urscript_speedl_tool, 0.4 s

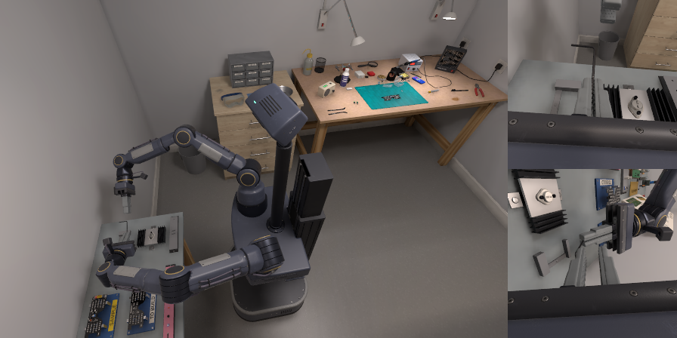R -565 997 623, 16 50 -85, 9 -87 -49, 16. L -564 1060 537, -16 42 89, 98 0 18, 2. Base. Camera 1150, 0 75 66, 100 0 0

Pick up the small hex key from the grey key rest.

speedl(in_tool([0.000, 0.000, 0.001, 0.00, 0.00, 0.00]), a=5) # right
rq_move(218) # right
speedl(in_tool([0.038, 0.026, -0.018, 0.02, 0.33, 0.01]), a=5) # left
rq_move(255) # left
set_base([0.000, 0.000, 0.000])
